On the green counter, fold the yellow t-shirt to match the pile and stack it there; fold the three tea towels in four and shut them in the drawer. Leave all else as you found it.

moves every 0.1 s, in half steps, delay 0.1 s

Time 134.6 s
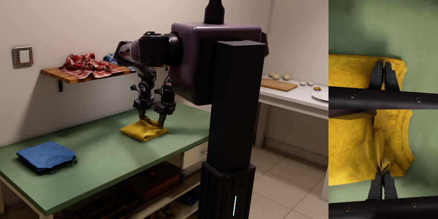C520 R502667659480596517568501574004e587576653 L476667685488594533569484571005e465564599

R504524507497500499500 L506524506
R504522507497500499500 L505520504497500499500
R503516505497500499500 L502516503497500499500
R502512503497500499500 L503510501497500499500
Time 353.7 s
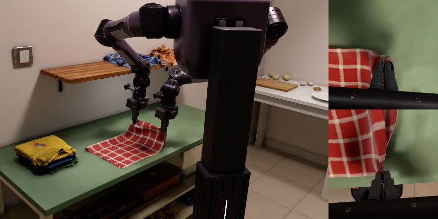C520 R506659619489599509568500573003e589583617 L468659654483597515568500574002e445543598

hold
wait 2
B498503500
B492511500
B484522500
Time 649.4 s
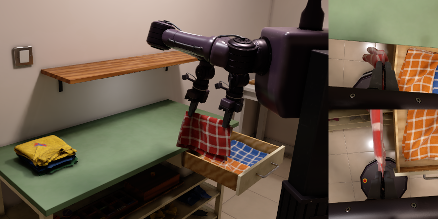C520 R571633579487599508568503573004e642548608 L536633610479597515568503573003e500538556

hold
hold
hold
hold
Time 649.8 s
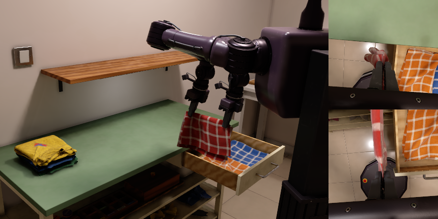C520 R571633579487599508568503573004e642548608 L536633610479597515568503573003e500538556

hold
hold
R503500498
R503506498e500508500 L503506498e501508502
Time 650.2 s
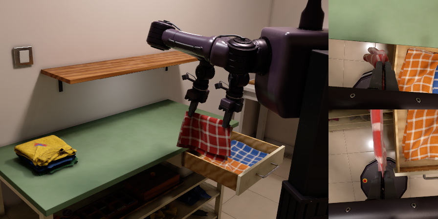C520 R571633579486599508568503573004e642548608 L536633610479597515568503573003e500538556

R502518499e500520500 L503518498e501520502
R502528499e500532500 L502528499e501532502
R502538499e500540500 L502538499e501542502
R503548498e500548500 L502548499e502548503
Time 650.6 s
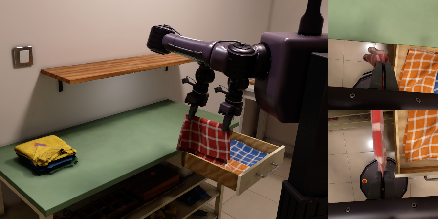C520 R571639579487599508568503573004e642552608 L536638610479597515568503573003e500542556

R503554498e500552500 L502554499e502552503
R502552499e500550500 L502552499e502550503
R502544499e500546500 L502544499e501546502
R503542498e501546502 L503542498e501546502
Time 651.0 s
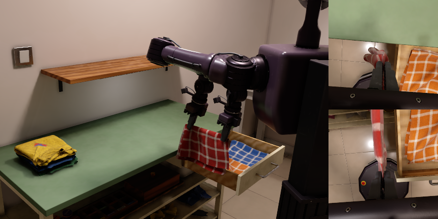C520 R571651579486599508568503573004e642563608 L536650610479597515568504573003e501553556

R503542498e501546502 L503540498e501546502
R503540498e501544502 L502540499e501546502
R502542499e500544500 L502542499e501546502
R502544499e500546500 L502544499e501546502
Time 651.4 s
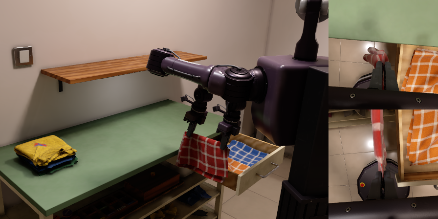C520 R571660579486599508568503573004e642573608 L536660610479597515568504573003e501563556

R503544498e501546502 L502544499e501546502
R503540498e503544501 L502540499e500544500
R503542498e500544500 L503540498e501544502
R502542499e500544500 L502542499e501546502
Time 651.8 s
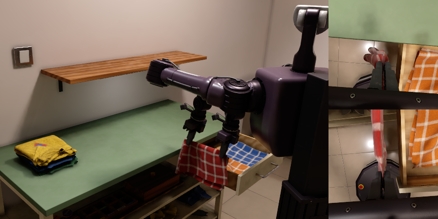C520 R571670579486599508568503573004e642582608 L536670610479597515568503573003e501573556

R502538499e501542502 L501538497e500544500
R502528499e503536501 L502528499e499538498
R503516498e501522502 L502514499e500524500
Re500508500
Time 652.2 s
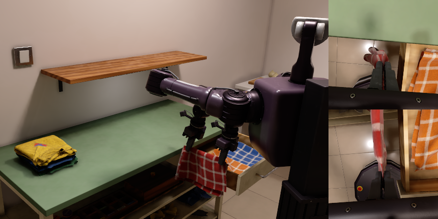C520 R571678579487599508568503573004e642591608 L536678610479597515568504573003e500582556

hold
hold
L502500499
hold
hold
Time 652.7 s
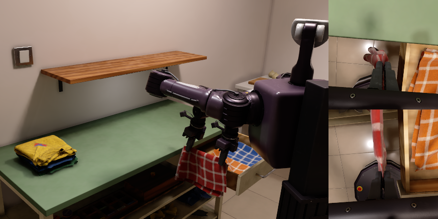C520 R571678579487599508568503573004e642592608 L536678610479597515568503573003e500583556

B502497500
B509487500
B519474500
B527464500
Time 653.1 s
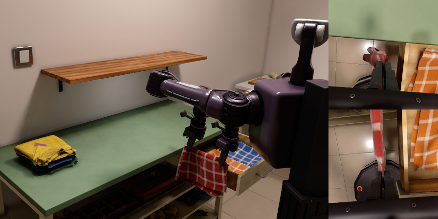C520 R572678580487599508568503573004e644592610 L538678611479597515568503573003e502583558

B531459500
B530459500
B525465500
B517477500
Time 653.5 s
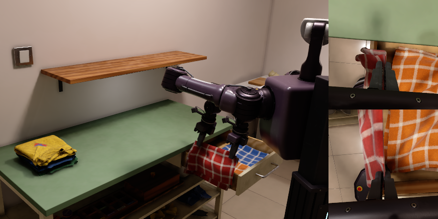C520 R588678598486599507568504573004e658592626 L553678629478597515568504573003e516583574

B507490500
hold
hold
hold
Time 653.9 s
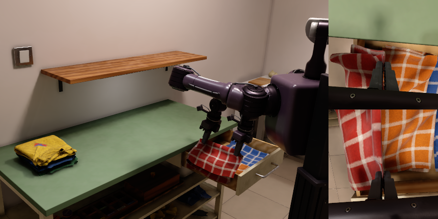C520 R592678602486599508568504573004e663592631 L558678634479597515568504573003e521583579

hold
hold
hold
hold
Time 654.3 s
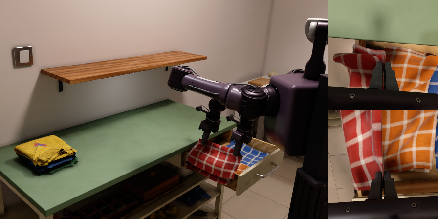C520 R592678602486599508568503573004e663592631 L558678634479597515568504573003e521583579

hold
R502498499
hold
hold
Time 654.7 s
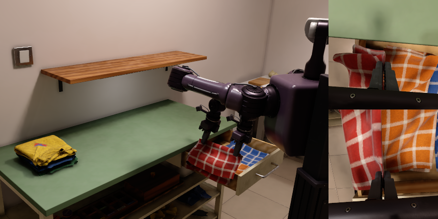C520 R592678602487599508568503573004e663592631 L557678634479597515568503573003e521583579

hold
hold
hold
hold
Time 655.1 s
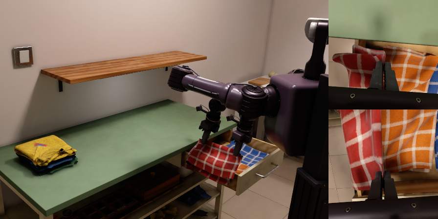C520 R592678602486599508568503573004e663592631 L557678634479597515568504573003e521583579

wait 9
R513500508497500499500 L513498508497500499500e517488522
R522500519496500501500 L523498521494498499500e531478540
R530502528494498502500 L534498533492498498500
R535504535494498502500 L537500538492500498500
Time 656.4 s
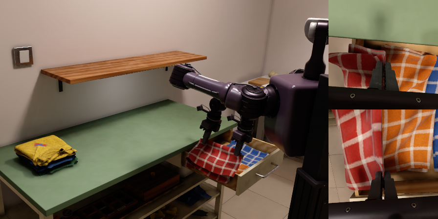C520 R594678604487599506568504573004e666593633 L560678636479597513567505574003e525580583

R534508533494500502500 L536506534494500502500
R530514528495500503500 L533508531497498502500e549496549
R529520526495500503500 L531514530496498505500e554490549
R528524527496500505500 L530518531496500505500e554500546
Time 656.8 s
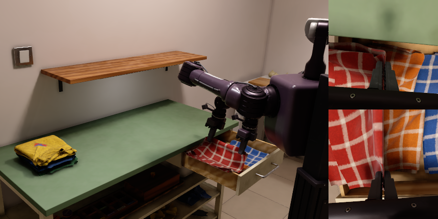C520 R601681612485599502567509574004e677594636 L567679644479597507567509574003e534580594

R528528527494500506500 L530522528496500505500
R526530526494500506500 L528524527496500505500
R525530524496498505500 L526526526496500505500
R523532521496498505500 L523528521496500505500
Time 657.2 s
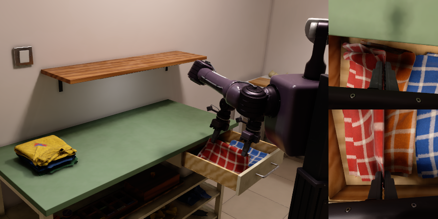C520 R606687618481598498567514573004e688598638 L573684651475597504566514574003e545581603

R519534518496500505500 L519528518498500504500
R517534515495500503500 L518528517498500504500
R515532512497500502500e516510499 L517528515497500502500
R511532509498500504500 L513526513497498502500
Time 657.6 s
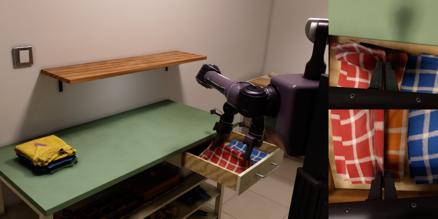C520 R611694623478597494566519573004e695602638 L578691655472596501565519573003e554587608

R510530508498500504500 L511526509498498504500
R508528504497500502500 L509526506498500504500
R504516502 L504516502
R502504499498500501500
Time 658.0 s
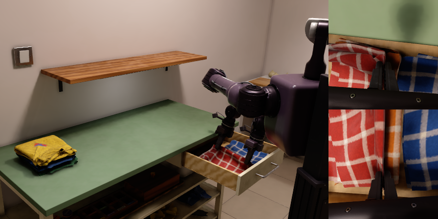C520 R613701625476597492565522573004e697605637 L580697658470595498564522573003e562592611

hold
R501498497
hold
hold
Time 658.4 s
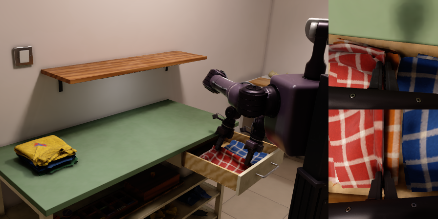C520 R613702625476597492565522572004e698606637 L580698658470595498564522573003e562592612

hold
R499498498 L500498500
hold
L499500498
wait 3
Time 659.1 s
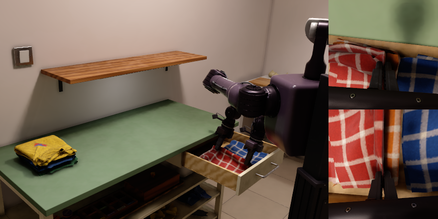C520 R613702625476597492565522572004e697606637 L580698658470595498564522573003e562592612

R502498499500500500510 L502496499500500500510
R503498501 L503496501
R504496502 L504496502
R504496502500500500510 L505496504500500500517
R505494504 L507494503
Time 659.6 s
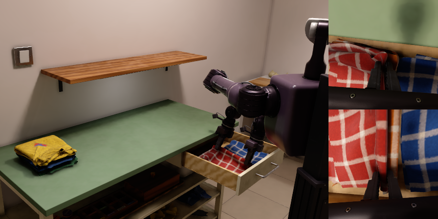C520 R613702625476597492565522572020e698605637 L581698659470595498564522573015e562592612

R505494504500500500506 L507492503500500500505
R505492504 L505490504
R507490503 L505488504
R508484504 L507484503
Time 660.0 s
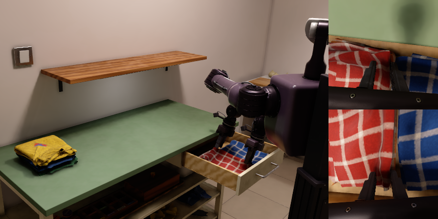C520 R614700627476597492565522572026e699605637 L582696660470595498564522573026e564592612

R508478504 L507476503
R506468506 L507468503
R504460502502500499503 L507462500500500500503e507472500
R502452499503500498500e498470504 L504454495503500498500e492460496
